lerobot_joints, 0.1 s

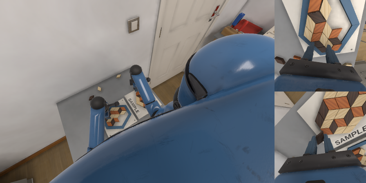R joints 8 2 110 0 -111 -71, 434 -269 62, 0 -1 -100, -88 47 -1, 26. L joints -34 1 110 0 -110 100, 371 17 56, 0 0 -100, -91 40 0, 40. Torso joints 702. Base. Camera 83 -36 809, 38 -26 -89, -57 -82 0
{"right_j1.pos": 8.3, "right_j2.pos": 1.6, "right_j3.pos": 109.7, "right_j4.pos": -0.5, "right_j5.pos": -111.0, "right_j6.pos": -70.7, "right_grip.pos": 28, "left_j1.pos": -34.3, "left_j2.pos": 0.7, "left_j3.pos": 109.7, "left_j4.pos": -0.1, "left_j5.pos": -110.3, "left_j6.pos": 100.5, "left_grip.pos": 43, "t1.pos": 702.2, "forward.pos": 0.0, "left.pos": 0.0, "turn_left.pos": 0.0}

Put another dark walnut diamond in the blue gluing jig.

{"right_j1.pos": 3.8, "right_j2.pos": -1.5, "right_j3.pos": 113.1, "right_j4.pos": 0.2, "right_j5.pos": -111.5, "right_j6.pos": -57.5, "right_grip.pos": 24, "left_j1.pos": -31.3, "left_j2.pos": 2.2, "left_j3.pos": 107.9, "left_j4.pos": -0.1, "left_j5.pos": -110.1, "left_j6.pos": 100.0, "left_grip.pos": 43, "t1.pos": 702.2, "forward.pos": 0.0, "left.pos": 0.1, "turn_left.pos": 0.0}
